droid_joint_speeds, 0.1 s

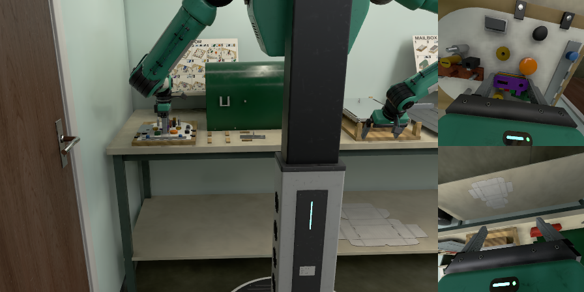R joints -17 75 -70 130 -40 -59 108, 200 -342 94, 59 0 -81, 0 100 0, 110. L joints 16 39 -19 73 43 -82 93, 542 489 36, 0 -1 -100, -100 0 0, 70. Torso joints 901. Base. Camera -1178 272 532, 95 -1 -32, -2 -100 -1

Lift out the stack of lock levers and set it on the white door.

[0.00, 0.00, 0.00, 0.00, 0.01, 0.00, -0.01, 0.00, 0.01, 0.00, 0.00, -0.01, 0.00, 0.00, 0.00, 0.25, 0.000, 0.000, 0.000, 0.00]
